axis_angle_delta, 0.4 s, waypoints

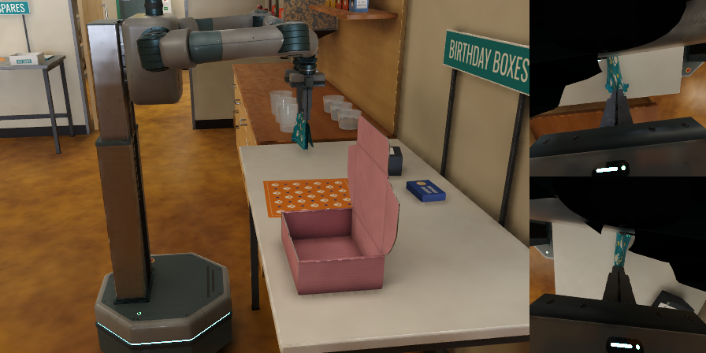R 602 -2 967, 0 0 -100, 100 3 0, 2. L 599 100 966, 0 0 -100, -100 -3 0, 2. Base. Camera 242 -1934 1474, 9 93 -36, 99 -11 -1

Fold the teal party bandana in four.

right position: -0.7 0.0 -0.4; rotation: -0.19 -0.84 0.51 0.3; gripper: 0.1
left position: -0.7 0.0 -0.4; rotation: 0.09 0.34 0.93 0.9; gripper: 0.3
base: 0.0 0.0 0.0
